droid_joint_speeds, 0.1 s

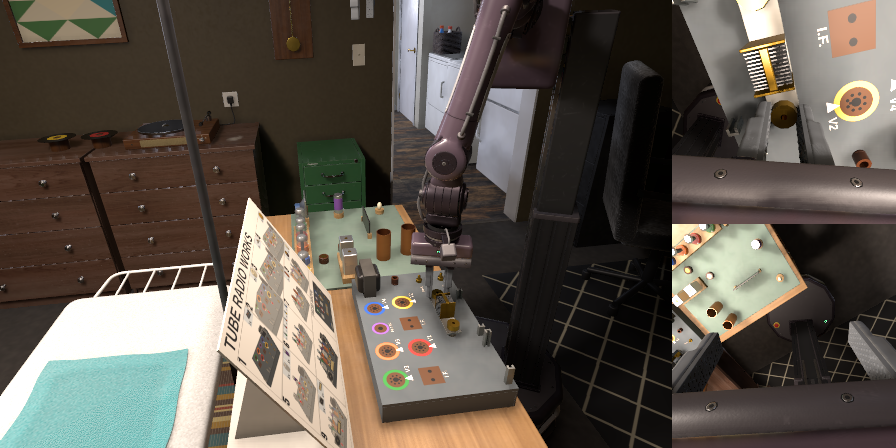R joints 148 -11 -117 70 -79 66 164, 436 88 574, 0 0 -100, 0 -100 0, 110. L joints 10 106 -86 105 -13 1 -169, 130 547 77, 0 0 -100, 98 18 0, 22. Torso joints 935. Base. Camera 41 1250 595, 35 -81 -46, -93 -37 -5

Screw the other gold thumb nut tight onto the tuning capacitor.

[0.00, 0.01, 0.00, 0.01, 0.00, -0.01, 0.00, 0.00, 0.00, 0.04, 0.00, 0.03, 0.00, 0.01, -0.02, 0.71, 0.000, 0.000, 0.000, 0.00]
